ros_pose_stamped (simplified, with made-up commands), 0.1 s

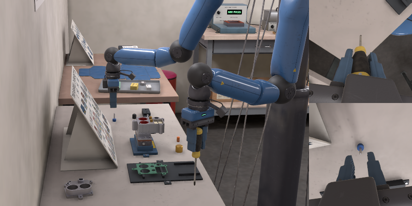R 391 -561 83, -1 0 -100, -31 -95 0, 26. L 420 216 177, 0 0 -100, -98 -20 0, 29. Base. Camera 1160 1408 746, -42 -86 -30, -90 44 2
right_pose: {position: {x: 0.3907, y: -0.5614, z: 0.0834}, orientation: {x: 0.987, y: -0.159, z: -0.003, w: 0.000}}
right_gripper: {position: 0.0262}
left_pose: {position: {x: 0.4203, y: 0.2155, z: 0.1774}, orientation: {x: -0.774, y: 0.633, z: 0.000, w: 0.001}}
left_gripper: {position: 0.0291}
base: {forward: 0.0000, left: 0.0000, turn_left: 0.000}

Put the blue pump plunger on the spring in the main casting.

right_pose: {position: {x: 0.3909, y: -0.5609, z: 0.0653}, orientation: {x: 0.987, y: -0.159, z: -0.003, w: 0.000}}
left_pose: {position: {x: 0.4203, y: 0.2157, z: 0.1776}, orientation: {x: -0.774, y: 0.633, z: 0.000, w: 0.002}}
left_gripper: {position: 0.0000}
base: {forward: 0.0000, left: 0.0001, turn_left: 0.000}
